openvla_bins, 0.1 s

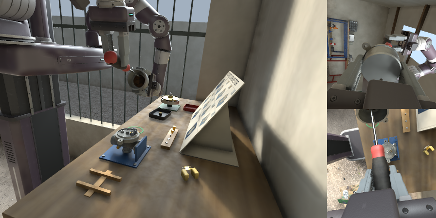R -123 -131 450, -2 86 51, 96 16 -23, 33. L -89 -103 610, -23 -2 -97, 17 -98 -2, 70. Base. Camera 325, 9 -94 -32

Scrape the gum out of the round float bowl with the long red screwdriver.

128 128 129 128 128 128 0 128 128 128 128 128 128 163 128 128 128
